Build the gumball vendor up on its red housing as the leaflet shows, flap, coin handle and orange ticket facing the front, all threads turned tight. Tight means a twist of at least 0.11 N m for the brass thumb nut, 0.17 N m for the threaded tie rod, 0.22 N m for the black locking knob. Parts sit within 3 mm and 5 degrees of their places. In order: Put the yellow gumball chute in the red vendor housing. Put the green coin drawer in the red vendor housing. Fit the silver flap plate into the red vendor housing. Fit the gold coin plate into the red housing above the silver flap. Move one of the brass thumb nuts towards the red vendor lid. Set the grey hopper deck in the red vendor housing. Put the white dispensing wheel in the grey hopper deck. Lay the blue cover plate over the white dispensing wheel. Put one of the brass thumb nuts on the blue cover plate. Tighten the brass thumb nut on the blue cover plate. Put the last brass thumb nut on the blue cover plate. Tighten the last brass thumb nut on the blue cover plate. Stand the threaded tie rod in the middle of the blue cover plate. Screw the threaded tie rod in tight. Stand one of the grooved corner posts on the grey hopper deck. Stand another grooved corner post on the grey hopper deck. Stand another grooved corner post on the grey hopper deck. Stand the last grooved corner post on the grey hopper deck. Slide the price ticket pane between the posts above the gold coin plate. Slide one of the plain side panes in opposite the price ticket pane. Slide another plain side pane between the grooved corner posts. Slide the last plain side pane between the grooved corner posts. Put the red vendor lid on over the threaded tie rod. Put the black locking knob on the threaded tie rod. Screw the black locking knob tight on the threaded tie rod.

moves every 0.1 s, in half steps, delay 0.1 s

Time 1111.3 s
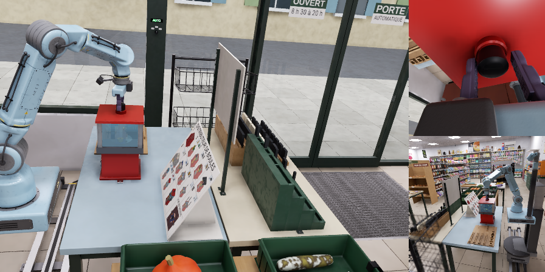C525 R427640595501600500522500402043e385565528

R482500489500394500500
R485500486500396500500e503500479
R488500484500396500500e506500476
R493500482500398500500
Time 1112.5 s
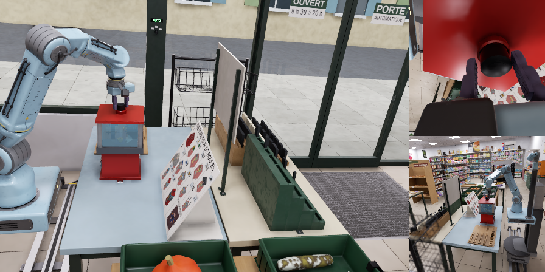C525 R425640585500600499553500585043e394567513

R512500495500438500500
R507500502500468500500
R502500506500490500460
R500500506500500500460
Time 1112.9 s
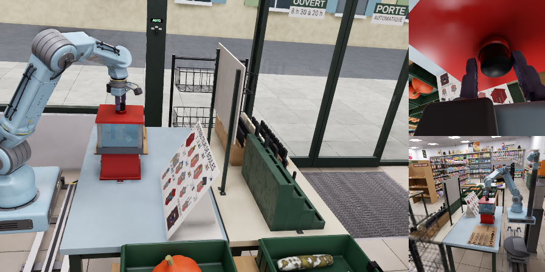C525 R428640585501600499518500598043e398569512

R500500500500502500460
hold
hold
hold
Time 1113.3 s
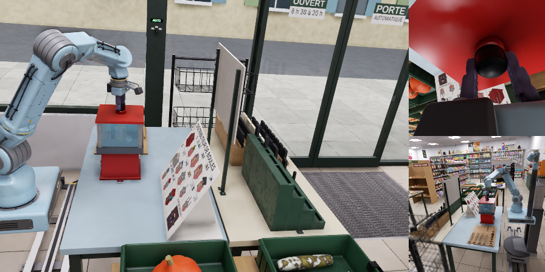C525 R428640586501600500518500598035e398569512

R497500500498524501500
R494502502498552501500
R491502505500578500500
R491502508500598500500
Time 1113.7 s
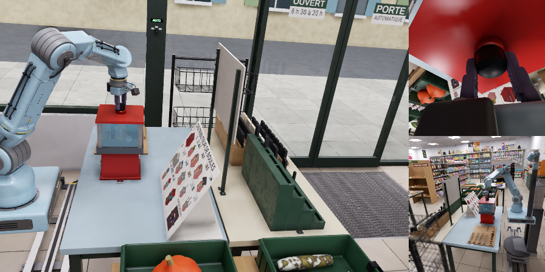C525 R426640586500600500550500587035e394567515

R492502509500608500500e473488521
R494502511500610500500e477492523
R498502513500608500500e478494524
R501502513500608500500e483494523
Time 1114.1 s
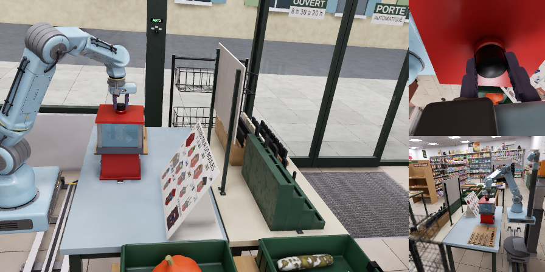C525 R424640589500600500597500525035e389565519

R504502510500606500500
R506502510500604500500
R508502509498604501500
R511502506498606501500
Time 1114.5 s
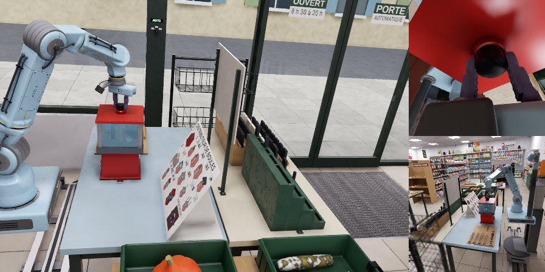C525 R425640592500600501587500450035e386564524

R512502505498606501500
R514502501498608501500
R516502500500610500500
R516502497498610501500e501502510
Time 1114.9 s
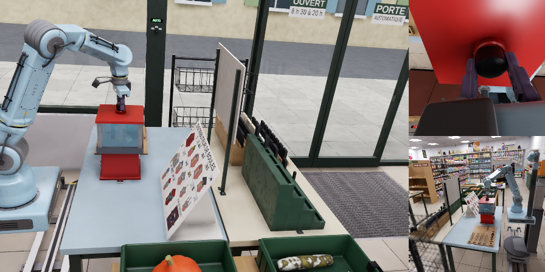C525 R427640594501600501525500403035e385564528

R515502493498608501500e499502508
R513502491498608501500e494500508
R511502488497606500500e494500508
R506502489498576501500
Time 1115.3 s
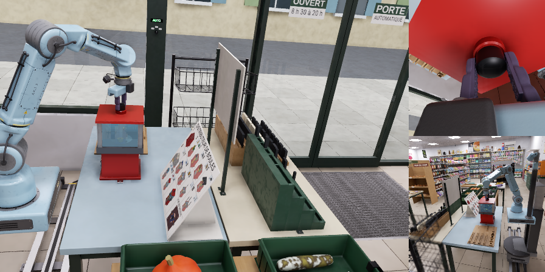C525 R430640594501600500457501410035e384565530

R502502490498542501500
R501502492498538501500
R502502490498546501500
R502502490498548501500
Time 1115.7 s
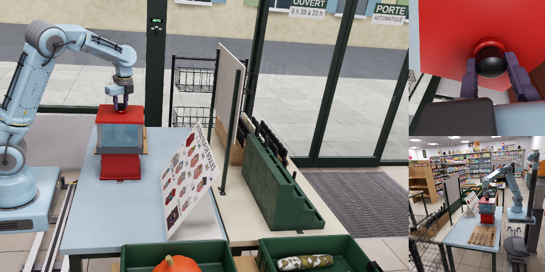C525 R432640593501600500424501435035e383565531

R499502490498544501500
R499502490500538500500
R499502490500532500500
R498502491498522501500
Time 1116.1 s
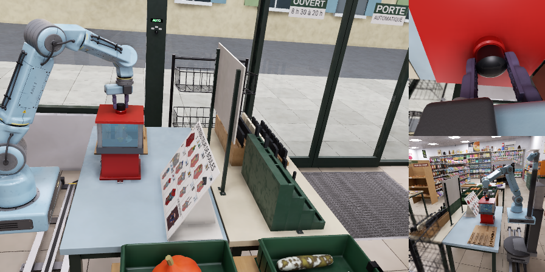C525 R432640592501600500410501457035e382564531

hold
hold
R499500498500500500500
hold
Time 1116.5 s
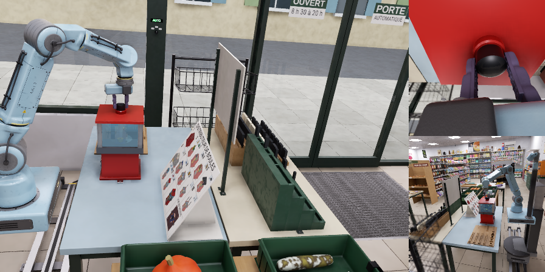C525 R432640592501600500408501460035e383565532

hold
hold
R500500500
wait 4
R500500500500500500510
R500500500500500500509
hold
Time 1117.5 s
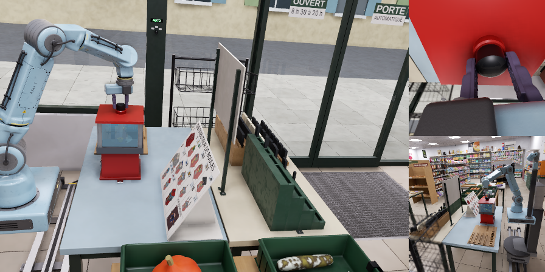C525 R432640592501600500408501460044e383565532

hold
R499492498
R502478496500502500500
R502452496
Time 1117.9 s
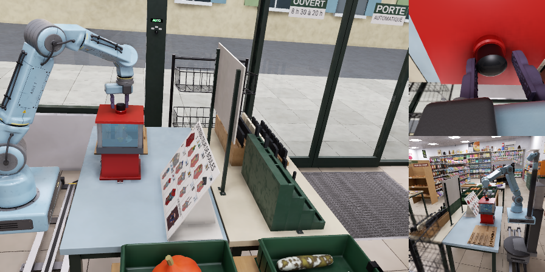C525 R432638592501600500408501461044e382564531

R502426499
R500410503
R500408503
R501422502498500501528
